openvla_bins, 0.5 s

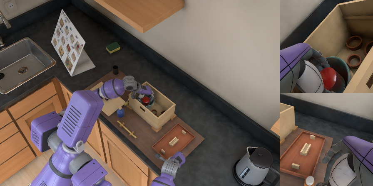R 169 360 1565, -22 37 90, 78 -49 39, 44, tips 15 17 124, 24 76 125, 6 77 125, -10 40 66. L 38 46 1884, -1 61 79, -95 25 -21, 52, tips 16 -12 125, 24 -79 125, 6 -80 125, -10 -43 55. Base. Camera 1596, 1 -61 -79

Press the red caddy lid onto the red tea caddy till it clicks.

128 128 128 128 128 128 117 128 128 128 128 128 128 128 128 128 128 128 128 128 99 93 128 127 127 147 128 128 128 128 128 128 128 127 128 128 128 129 128 128 128
